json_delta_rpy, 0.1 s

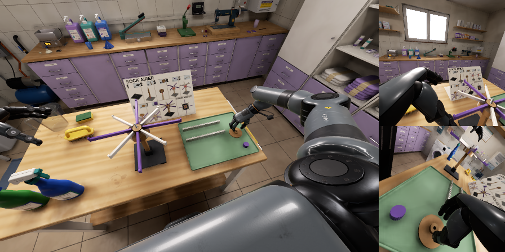R 494 -484 58, 0 0 -100, 16 99 0, 38, tips 17 20 123, 26 74 124, 6 74 125, -13 40 67. L 539 333 378, 7 -69 -72, -99 7 -16, 96, tips 17 13 122, 29 -106 123, 6 -107 125, -18 -107 121. Base. Head -20 52. Camera 121 -26 716, 58 -21 -78, -34 -94 0

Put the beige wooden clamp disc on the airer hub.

{"right": {"position": {"x": 0.0, "y": 0.0, "z": -6.3}, "rotation": {"roll": -0.1, "pitch": -0.5, "yaw": 0.0}, "grip": 0.38, "thumb": {"thumb_x": -0.1, "thumb_y": 1.0, "thumb_z": 0.0}, "middle": {"middle_x": 0.0, "middle_y": -1.0, "middle_z": 0.0}}}
